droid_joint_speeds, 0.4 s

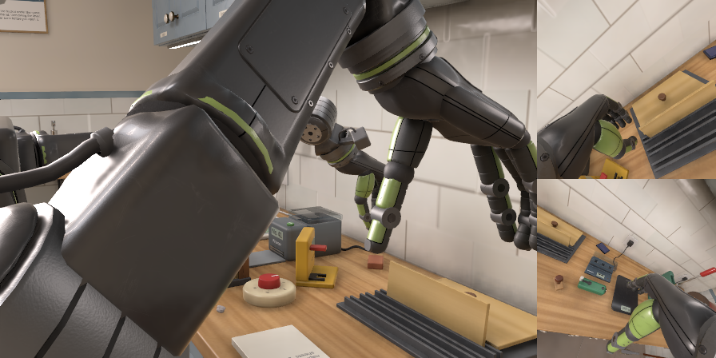R joints 104 84 -65 113 -98 99 -140, 395 -425 292, -1 0 -100, 97 -26 -1, 96, tips 15 -12 123, 21 106 124, 4 106 125, -13 107 122, -28 104 102. L joints 92 9 -81 61 53 -71 54, 678 12 171, 11 -1 -99, -99 2 -11, 25, tips 15 -27 124, 21 -67 125, 4 -67 125, -13 -67 121, -28 -69 109. Torso joints 436. Base. Camera 91 -719 406, 44 88 -17, 89 -45 -1

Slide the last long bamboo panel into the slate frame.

[0.00, 0.00, 0.00, 0.01, 0.00, 0.01, 0.01, 0.00, 0.000, 0.000, 0.000, 0.000, 0.000, 0.000, 0.000, 0.000, 0.000, 0.000, 0.000, 0.000, 0.000, 0.000, 0.000, -0.03, -0.74, 0.07, -1.12, -0.01, 0.31, -0.26, 0.74, 0.000, 0.000, 0.000, 0.000, 0.000, 0.000, 0.000, 0.000, 0.000, 0.000, 0.000, 0.000, 0.000, 0.000, 0.000, 0.000, 0.000, 0.000, 0.000]
